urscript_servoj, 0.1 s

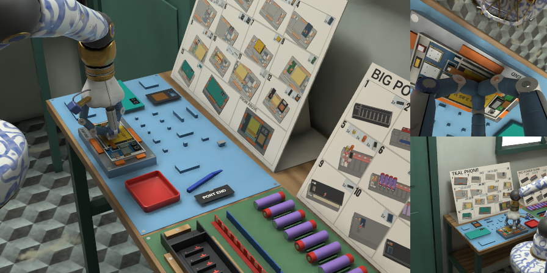R joints -96 -54 -98 133 -66 61 -37, 368 -108 36, 0 0 -100, 23 97 0, 0, tips 0 -8 130, 6 3 130, -6 3 130. Torso joints 479. Base. Camera -206 -1054 717, 57 62 -53, 73 -68 0
servoj([-1.6738, -0.9401, -1.7096, 2.3246, -1.1578, 1.0643, -0.6395])
rq_move(255)
set_thumb([0.000, -0.008, 0.130])
set_index([0.006, 0.003, 0.130])
set_middle([-0.006, 0.003, 0.130])
set_torso([0.479])
set_base([0.000, 0.000, 0.0000])

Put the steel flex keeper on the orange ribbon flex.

servoj([-1.6720, -0.9452, -1.7039, 2.2819, -1.1362, 1.0885, -0.6815])
rq_move(230)
set_thumb([0.000, -0.018, 0.132])
set_index([0.016, 0.009, 0.132])
set_middle([-0.015, 0.009, 0.132])
set_base([0.000, 0.000, -0.0002])
